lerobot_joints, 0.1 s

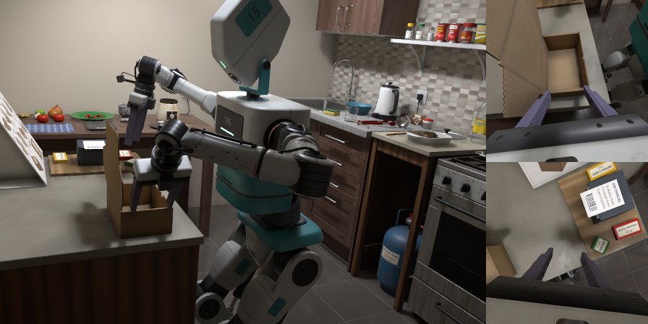R joints 118 65 -91 125 103 -101 92, 379 -281 995, 18 -5 -98, -53 -85 -5, 71. L joints 96 67 -87 108 121 -74 -48, 427 191 945, 1 -57 -82, -100 -5 2, 84. Torso joints 280. Base. Camera 697 1237 1385, -43 -86 -28, -90 42 9
{"right_j1.pos": 118.0, "right_j2.pos": 65.5, "right_j3.pos": -91.0, "right_j4.pos": 124.9, "right_j5.pos": 102.9, "right_j6.pos": -100.7, "right_j7.pos": 91.9, "right_grip.pos": 55, "left_j1.pos": 95.8, "left_j2.pos": 67.3, "left_j3.pos": -87.2, "left_j4.pos": 108.3, "left_j5.pos": 120.6, "left_j6.pos": -73.7, "left_j7.pos": -47.6, "left_grip.pos": 66, "t1.pos": 280.1, "forward.pos": 0.0, "left.pos": 0.0, "turn_left.pos": 0.0}

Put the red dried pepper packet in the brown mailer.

{"right_j1.pos": 118.2, "right_j2.pos": 73.2, "right_j3.pos": -91.6, "right_j4.pos": 121.4, "right_j5.pos": 101.1, "right_j6.pos": -106.3, "right_j7.pos": 97.1, "right_grip.pos": 55, "left_j1.pos": 93.7, "left_j2.pos": 67.4, "left_j3.pos": -88.1, "left_j4.pos": 108.6, "left_j5.pos": 119.5, "left_j6.pos": -71.3, "left_j7.pos": -50.7, "left_grip.pos": 66, "t1.pos": 279.3, "forward.pos": 0.0, "left.pos": 0.1, "turn_left.pos": 0.0}
